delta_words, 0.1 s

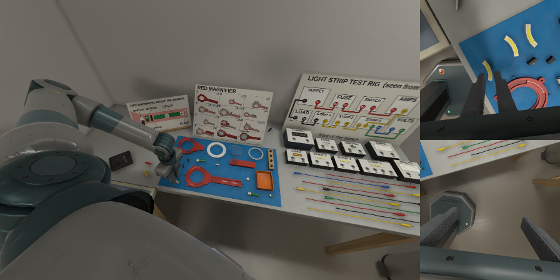R 573 325 20, 0 100 0, 84 0 -55, 128. L -168 717 361, 0 100 0, 45 0 89, 19. Base. Head 33 50. Camera 756, 0 77 64, 100 0 0

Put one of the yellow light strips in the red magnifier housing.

R right 0 tipaway 0 L left 1 down 1 ccw 1 B500500500 E499500
